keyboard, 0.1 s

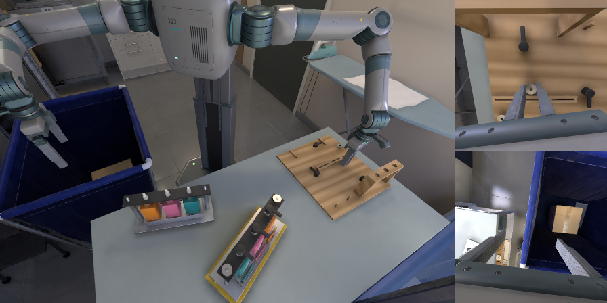R -595 559 504, 0 100 0, -46 0 89, 128. L 569 748 619, 0 100 0, -82 0 -58, 25. Base. Camera 789, 1 74 67, 100 -1 0

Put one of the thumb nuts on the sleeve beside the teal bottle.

L> a15 r13 s13 x5
